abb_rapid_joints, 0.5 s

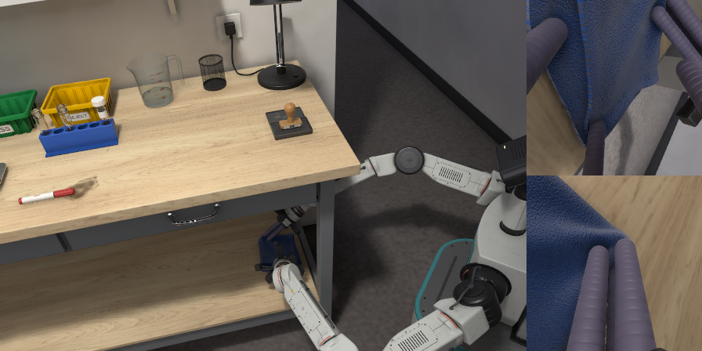R joints 106 -4 40 53 3 -18 57, 850 166 288, 50 62 -61, 51 36 78, 9. L joints 64 62 113 94 -66 -44 -105, 747 239 289, 56 -62 -56, 42 -36 83, 101. Torso joints 48. Camera 97 1112 1605, 48 -61 -64, -83 -56 -9
T_ROB_R: MoveAbsJ [106.4,-4.4,39.8,53.4,3.4,-18.1,57.0], vmax, fine, tool0;
T_ROB_R: g_MoveTo 8.8;
T_ROB_L: MoveAbsJ [64.4,62.1,112.5,94.3,-65.6,-44.2,-104.7], vmax, fine, tool0;
T_ROB_L: g_MoveTo 100.7;
Set_torso [48.1];

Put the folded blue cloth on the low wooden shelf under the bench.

T_ROB_R: MoveAbsJ [104.7,-4.7,40.0,52.0,3.3,-17.9,56.2], vmax, fine, tool0;
T_ROB_R: g_MoveTo 6.4;
T_ROB_L: MoveAbsJ [64.3,62.1,112.4,94.2,-65.6,-44.3,-104.6], vmax, fine, tool0;
T_ROB_L: g_MoveTo 100.9;
